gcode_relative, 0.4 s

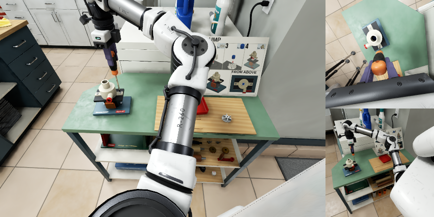R 820 -69 271, -1 2 -100, 82 -57 -2, 31. Base. Head -24 48. Camera 242 -32 590, 61 -27 -74, -40 -92 0

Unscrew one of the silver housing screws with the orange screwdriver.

G91 G1 X0.1 Y5.5 Z-0.6 A-0.7 B0.3 C-51.3 S21.6
